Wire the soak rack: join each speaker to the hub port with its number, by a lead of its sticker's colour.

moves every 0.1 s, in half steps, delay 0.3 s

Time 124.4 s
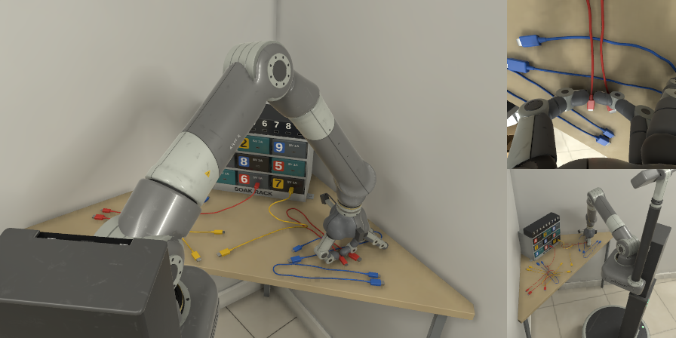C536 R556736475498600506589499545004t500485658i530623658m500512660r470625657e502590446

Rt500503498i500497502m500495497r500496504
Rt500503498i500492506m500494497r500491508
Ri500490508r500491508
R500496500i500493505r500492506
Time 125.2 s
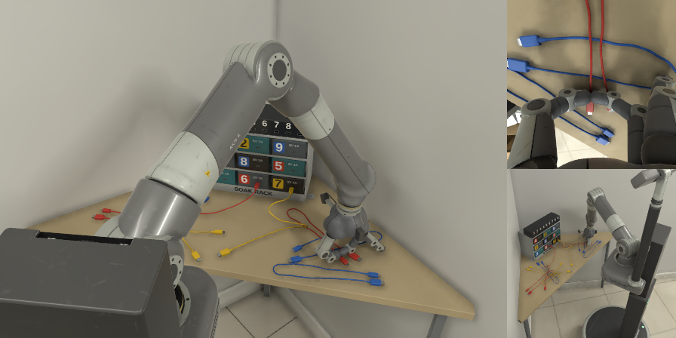C536 R556735475498600506589499545000t500488658i530608670m500508660r470611668e501589446

R500468500i500509493r500509494
R500478500i500509493r500509494
R500494500i500509494r500506495
hold
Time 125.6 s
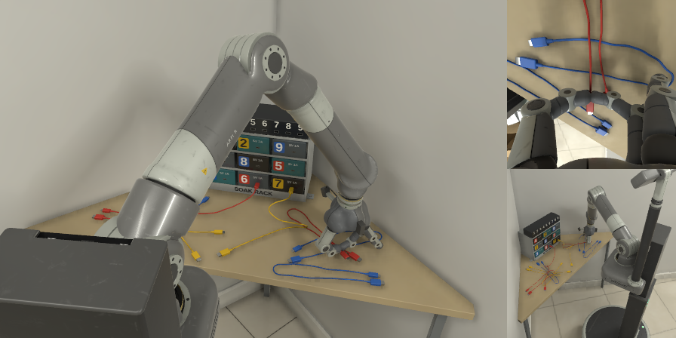C536 R556729475498600506589499545000t500488658i530607671m500508660r470609669e499585444

hold
R496488502503494496500t500503499i500505496m500496498r500505496
R493478504504484491500t500506497m500491495
R484474508508472482500t500510495i500501499m500485491r500504497
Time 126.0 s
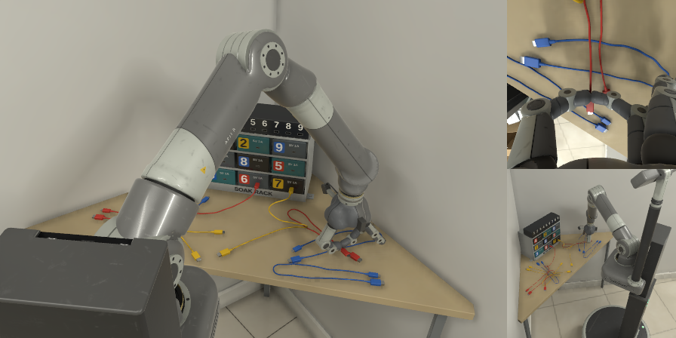C536 R556728475498600506589499545000t500488658i530613667m500508660r470610669e499584444

R478478514512458476500t500511493i500498501m500483489r500501500
R474484516516448475500t500512493i500497502m500481488r500499501
R471488518517442477500t500515491m500477484r500498501
R469486519516436483500t500517488i500501499m500474480r500497502
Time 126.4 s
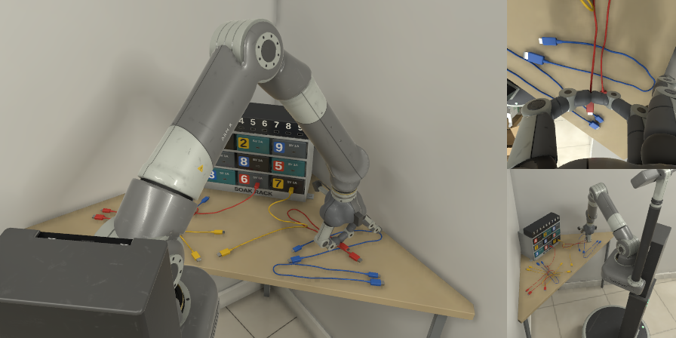C536 R554724476507599511580488559000t500488658i530612667m500508660r470611668e496579441

R465484523513430486500t500519486i500502499m500470476
R462484527509424491500t500522484m500467472r500496502
R461486530503420496500t500522483i500503498m500466471r500497502e531502465
R461488532495420498500r500497502e511506494
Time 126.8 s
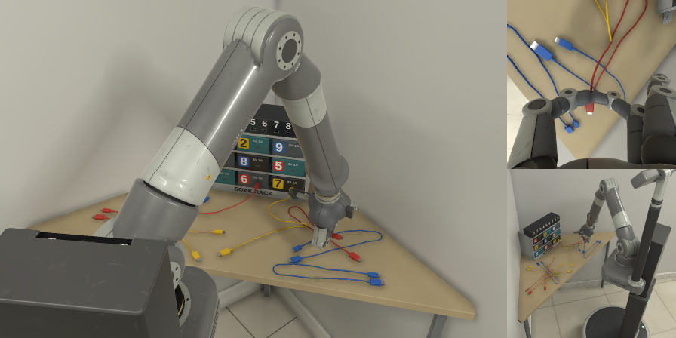C536 R546720481512595529536468588000t500489658i530605672m500508660r470609670e507569423

R460488535491422496500t500522483m500465470r500496502e501508511
R462488539489422492500r500498501e488508524
R462488543487424489500e475510538
R461486550485426485500t500523483r500498501e465510548
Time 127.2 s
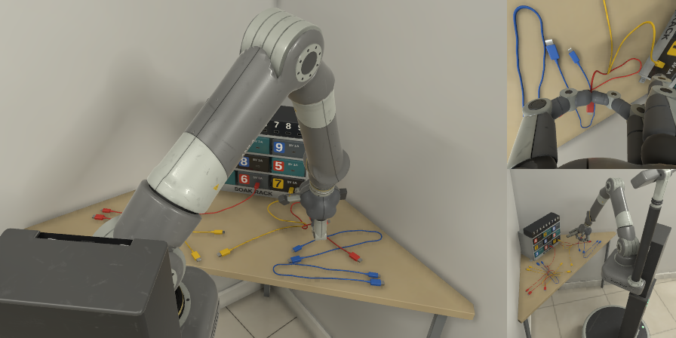C536 R537717489498595530477470593000t500489658i530606672m500508661r470605672e510569420

R464486556486426482500e458510552
R468488563489428479500e457512550
R469488569492432477500
R475488572496444480500t500523482r500498501
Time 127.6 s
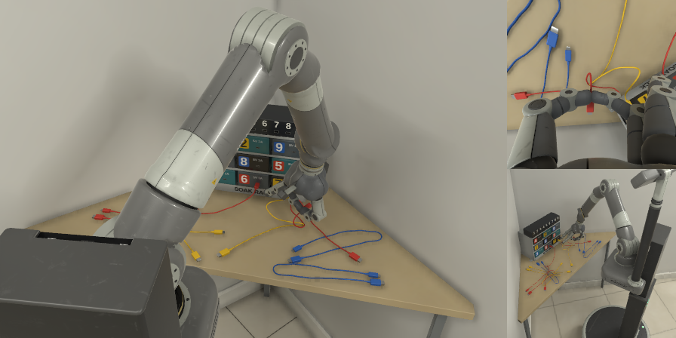C536 R529714499494598517427484566000t500489658i530606672m500508661r470602673e503571430

R483492570499458485500
R494494560502472490500
R501496545503486496500
R503498528t500521484i500502499m500466472r500498501
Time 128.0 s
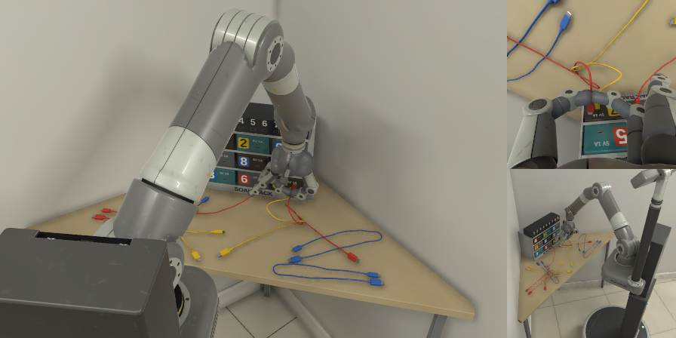C536 R524712512502599512405498532000t500490659i530606672m500508661r470601674e497574437

Rt500519486i500499500m500470477r500496502
Rt500516489i500497501m500474482r500494503
Rt500512491i500498501m500479486
Rt500512492i500495502m500481487r500498501
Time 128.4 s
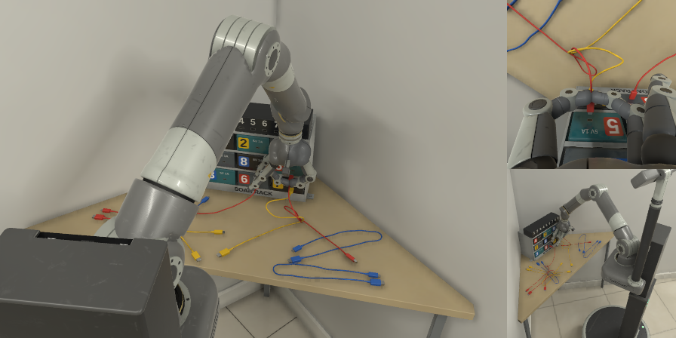C536 R524711521503599513403500522000t500489659i530606672m500508661r470599675e496578441

Ri500495502r500500499
Ri500497502r500502499
R501500502501498502500i500496502r500501499
R504498507502494508500r500499500
R506498511502494508500i500499500r500499500
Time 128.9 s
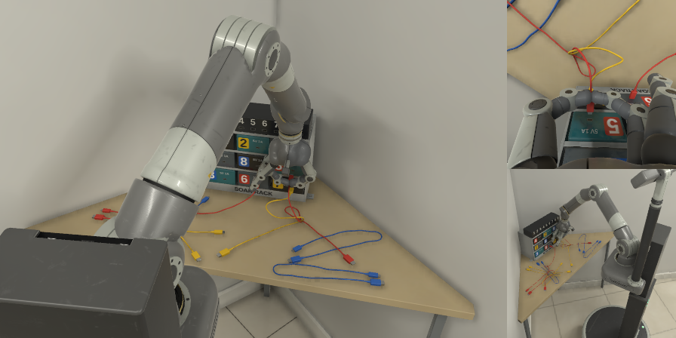C536 R524711521503599513403500523000t500489659i530599675m500508661r470594677e496578441

R506498511i500500499r500499500
R501498511i500499500
R500500509
R502500508
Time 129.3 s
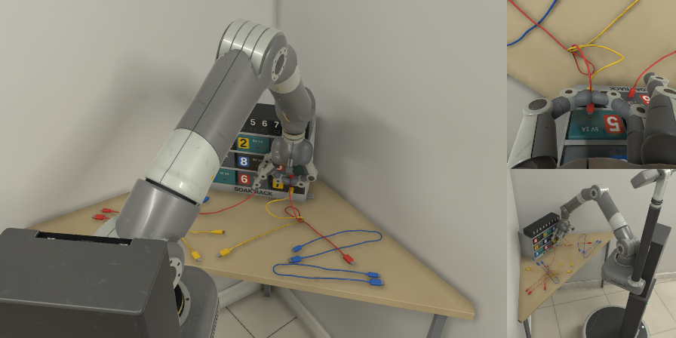C536 R525711522499599514402496519000t500489659i530597676m500508661r470594677e500580441

R501500506
R500496504503496501500
R500492504503494501500t500514490i500499500m500477484r500501500
R502488504502494499500t500516488m500474481
